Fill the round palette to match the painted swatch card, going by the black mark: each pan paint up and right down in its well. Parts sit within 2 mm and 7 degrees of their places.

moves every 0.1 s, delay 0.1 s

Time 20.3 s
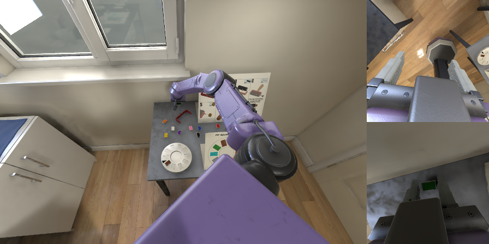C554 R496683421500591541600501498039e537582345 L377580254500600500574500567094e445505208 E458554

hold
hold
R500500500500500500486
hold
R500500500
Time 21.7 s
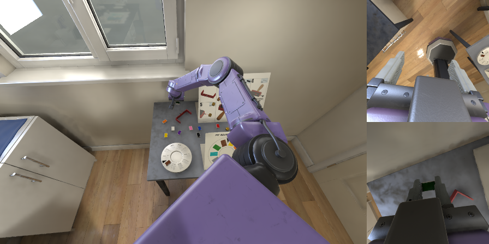C554 R495672413506591541599500485029e539571345 L377580254500600500574500567094e445505208 E458554

R499474454500524499500
R499478453500525499500
R500482452500525499500
R499484451499525500500
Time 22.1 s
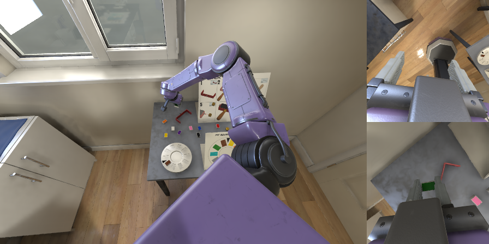C554 R494663397517591538591501458029e540559344 L377580254500600500574500567094e445505208 E458554

R500487449499524499500
R499489446499524499500
R499492443499524499500
R499495440500525500500
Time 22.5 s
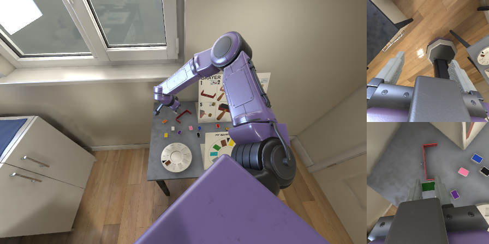C554 R494658380527591532576500435029e538552342 L377580254500600500574500567094e445505208 E458554

R500498438499525500500
R500501436499525500500
R500505436499525500500
R500509435499524500500
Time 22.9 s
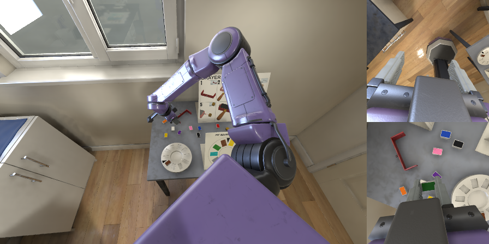C554 R494658359534591522554500416029e536549340 L377580254500600500574500567094e445505208 E458554

R499512435499524499500
R499514436499524500500
R499516438499525500500
R499517440500524500500
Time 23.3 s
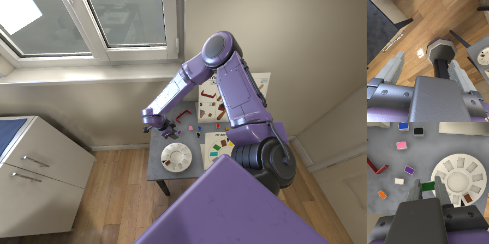C554 R494662338539591512528500404029e531551340 L377580254500600500574500567094e445505208 E458554

R499519442500524500500
R499521443499524500500
R499522448499523501500
R499522453499521501500
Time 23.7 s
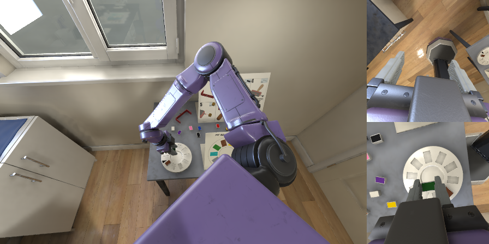C554 R494668318541591500500500400029e527558341 L377580254500600500574500567094e445505208 E458554

R499520462500518501500
R499518471500514501500
R499514482500509500500
R500508490
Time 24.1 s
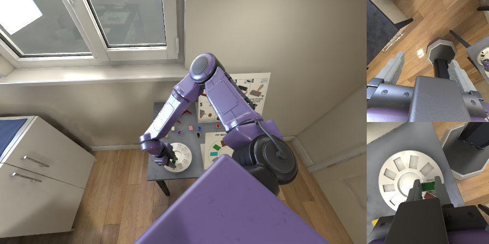C554 R494675305540591492480500402029e523566342 L377580254500600500574500567094e445505208 E458554

hold
R500500499
hold
hold
R500501501
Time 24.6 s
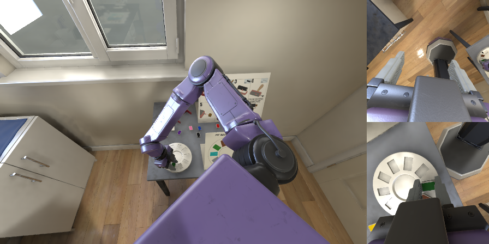C554 R493676304540591491478500403029e523568342 L377580254500600500574500567094e445505208 E458554

R500504501
R500506501500501500500
R500507500
R500507500
R500507500
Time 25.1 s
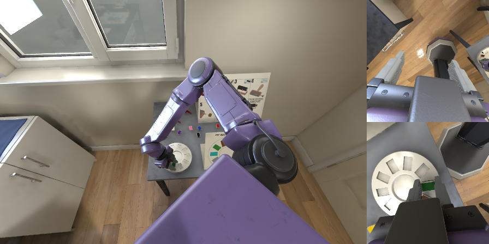C554 R493678304540591491477500403029e522569341 L377580254500600500574500567094e445505208 E458554

R500506500
hold
hold
hold
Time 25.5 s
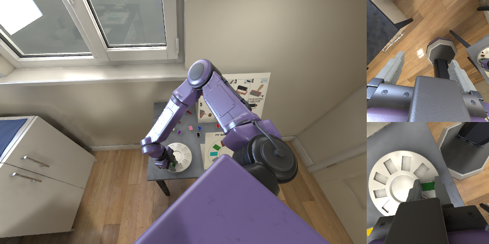C554 R493680304540591491477500403029e522571342 L377580254500600500574500567094e445505208 E458554

R500501500500500501514
R500501500500500501510
hold
R500500500
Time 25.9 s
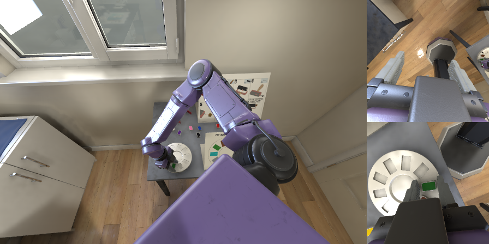C554 R493680304539591491477500403039e522571341 L377580254500600500574500567094e445505208 E458554

R500497500
R500492500
R501485502500499500500
R503477507500497502500
R507473517501495504500
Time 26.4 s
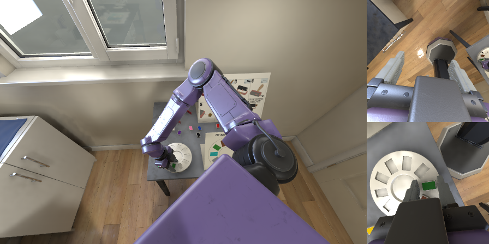C554 R493678304539591491477500403039e523569342 L377580254500600500574500567094e445505208 E458554

R512474532501491507500
R518479546502489509500e545470504
R522486556501487511500
R524491560501487512500
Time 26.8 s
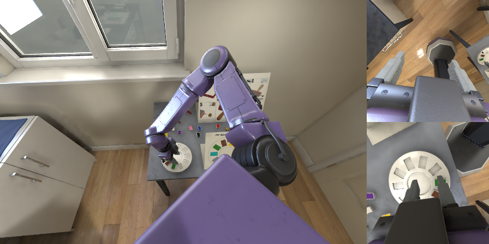C554 R497670313533594495486500401039e534560343 L377580254500600500574500567094e445505208 E458554

R524495561501487512500
R524497562501487511500
R524500562500487511500
R524503562500487510500
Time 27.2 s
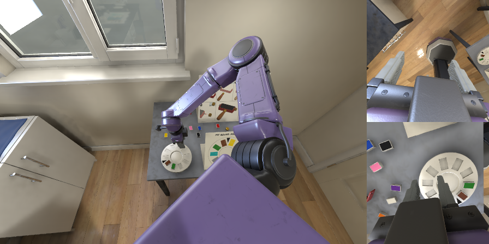C554 R504667333520598499501499400039e554555343 L377580254500600500574500567094e445505208 E458554

R524506561500488510500
R523511558500488510500
R519518551499490509500
R515525539499492507500
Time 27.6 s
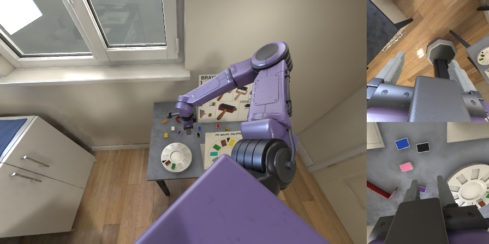C554 R512668354507600501516499401039e570558340 L377580254500600500574500567094e445505208 E458554

R509527525500495504500
R505523512500497503500
R501514504
hold
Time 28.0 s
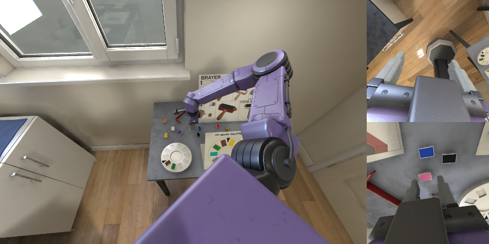C554 R516677365501600499523499403039e572564341 L377580254500600500574500567094e445505208 E458554

R500501500
hold
hold
R500507501
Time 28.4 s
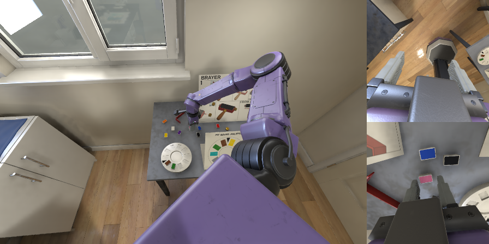C554 R517678365500600500524500403039e572565341 L377580254500600500574500567094e445505208 E458554

R500513502
R500517502
R500514501
R500509501501500500500
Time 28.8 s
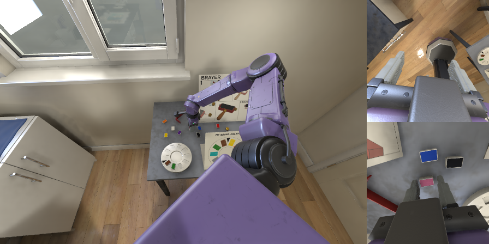C554 R517682366500600499524500403039e570566342 L377580254500600500574500567094e445505208 E458554

hold
hold
R500500499
hold
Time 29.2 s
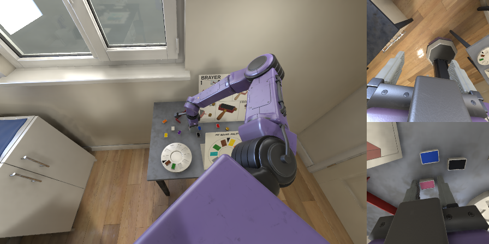C554 R517684366500600500524500403039e569567342 L377580254500600500574500567094e445505208 E458554

R500500500500500500486
R500500500
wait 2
R500499500
R500495500
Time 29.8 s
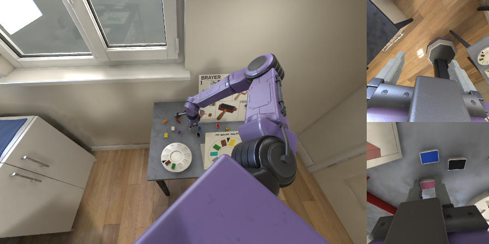C554 R517684366500600500524500403029e569567342 L377580254500600500574500567094e445505208 E458554

R500489499
R499479498500501500500
R496471494500503500500
R490467483500508500500
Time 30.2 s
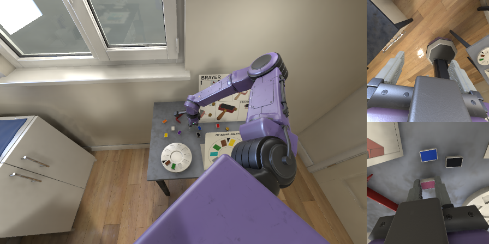C554 R517680365500600500523501403029e570566342 L377580254500600500574500567094e445505208 E458554

R483469469499513499500
R477477457499518499500
R473486450499520499500
R471496447500520500500
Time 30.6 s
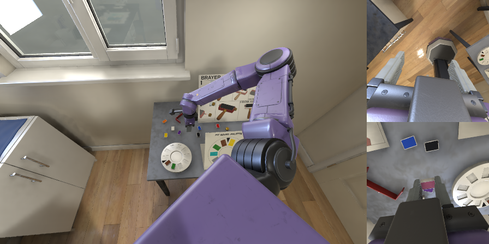C554 R511670355500600500508500400029e573561340 L377580254500600500574500567094e445505208 E458554

R471502448500520500500
R474510452499518501500
R478516460499515501500
R485521473499510501500
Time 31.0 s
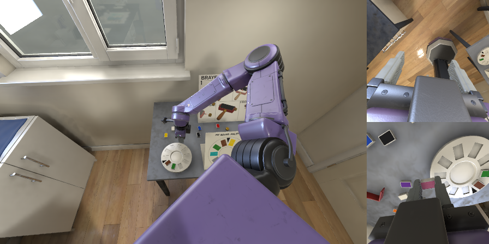C554 R501671338501600500485500401029e565560342 L377580254500600500574500567094e445505208 E458554

R492521485500506500500
R497515495
hold
R500501500500501501500
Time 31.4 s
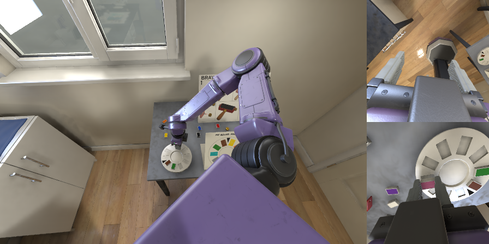C554 R498677332501600500478500402029e557564344 L377580254500600500574500567094e445505208 E458554

hold
hold
R500500500
R501503500
R501505500
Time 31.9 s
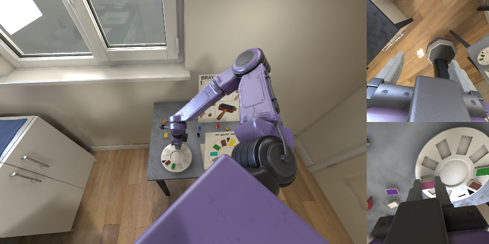C554 R498677332500600500477500403029e558564345 L377580254500600500574500567094e445505208 E458554

R502506500
R501507500
R501507500
R500507499
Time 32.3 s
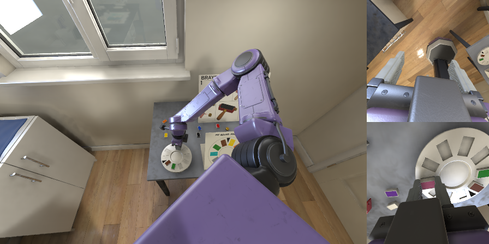C554 R499679332500600500477500403029e557565345 L377580254500600500574500567094e445505208 E458554

R500505500
hold
hold
R500501500500500500514
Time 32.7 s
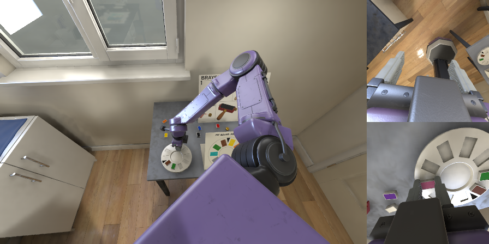C554 R499681332500600500477500403029e556566345 L377580254500600500574500567094e445505208 E458554

R500501500500500500510
hold
hold
hold
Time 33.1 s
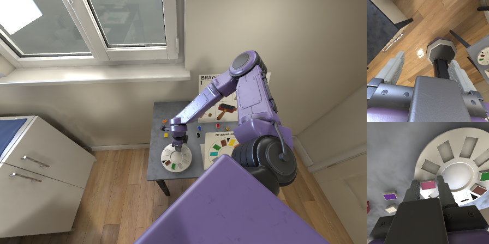C554 R499681332500600500477500403039e556566345 L377580254500600500574500567094e445505208 E458554

R500495500
R500488500
R500480503500501500500
R500476508
R500476519500503499500
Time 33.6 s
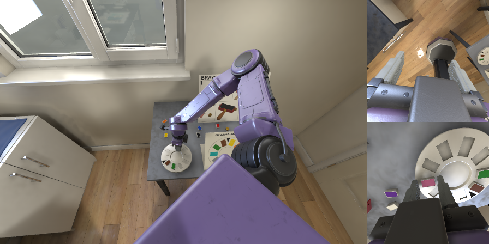C554 R499678333500600500477500403039e558565344 L377580254500600500574500567094e445505208 E458554

R500479532500504499500
R500487543500506500500
R500496549500507500500
R499507545500506500500
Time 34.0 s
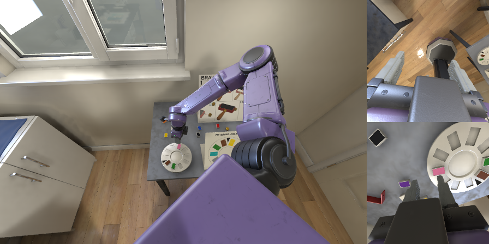C554 R499671342500600500473500404039e562561343 L377580254500600500574500567094e445505208 E458554

R499515538500505500500
R500520524
R500520513
R500514505
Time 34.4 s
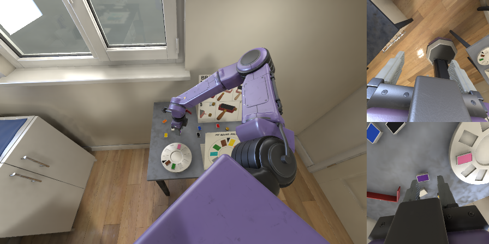C554 R498675355500600499467499406039e560564344 L377580254500600500574500567094e445505208 E458554

hold
hold
hold
R499504502500499500500
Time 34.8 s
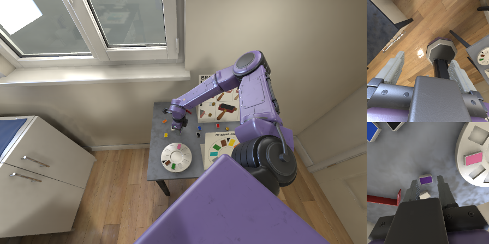C554 R498678356500600500467500406039e559566345 L377580254500600500574500567094e445505208 E458554

R499508503500498500500
R499511503
R500512502
R500511501
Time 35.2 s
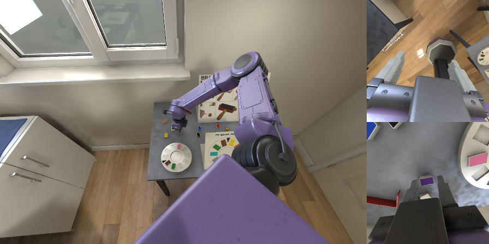C554 R498681357500600500468500405039e557567345 L377580254500600500574500567094e445505208 E458554

R500510500
hold
hold
hold
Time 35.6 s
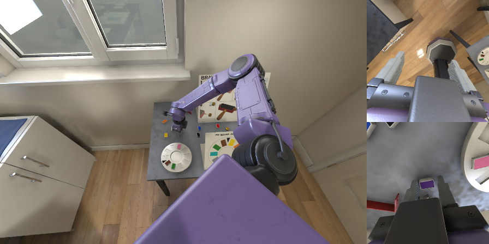C554 R498684357500600500468500405039e556569345 L377580254500600500574500567094e445505208 E458554

hold
R500500500500499500486
hold
hold
hold
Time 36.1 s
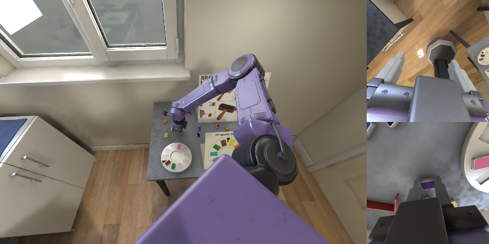C554 R498684357500600500469500405029e556569345 L377580254500600500574500567094e445505208 E458554

R500497500
R500493500
R500484498500502500500
R501475496500504500500
R503469489500508500500
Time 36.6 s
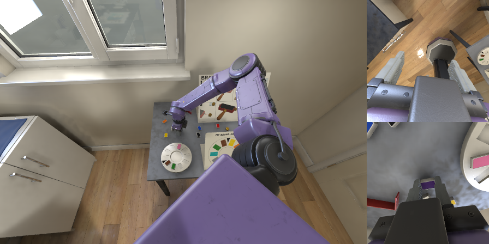C554 R498682357500600500469500405029e557568345 L377580254500600500574500567094e445505208 E458554

R506469478500513500500
R509475466500517499500
R511483460500520499500
R512492457500521499500
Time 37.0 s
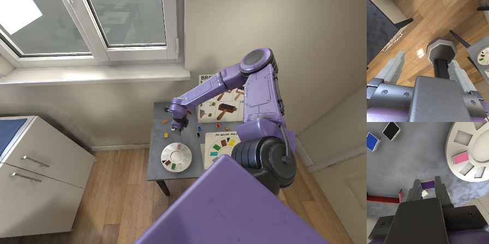C554 R500672351499600500457500410029e564563343 L377580254500600500574500567094e445505208 E458554

R512499456499522500500
R511506457499521500500
R510512460499519500500
R508517469500516500500
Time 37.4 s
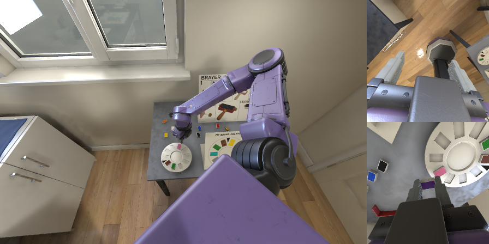C554 R504670337500600500436500423029e569563342 L377580254500600500574500567094e445505208 E458554

R505520480500511500500
R503517490500506500500
hold
R500504499
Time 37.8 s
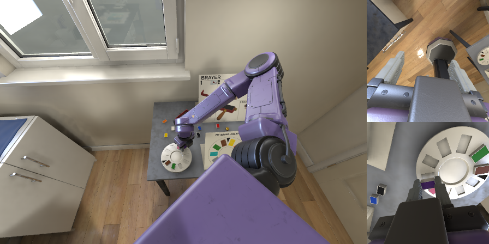C554 R506677328500600500425500434029e567566343 L377580254500600500574500567094e445505208 E458554

hold
hold
hold
R500501500
R501503499
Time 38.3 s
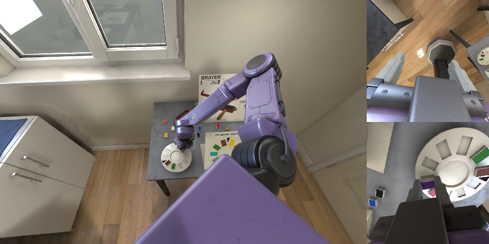C554 R506678328500600500425500434029e567567343 L377580254500600500574500567094e445505208 E458554

R501505499
R501507499
R500507499
R500507499
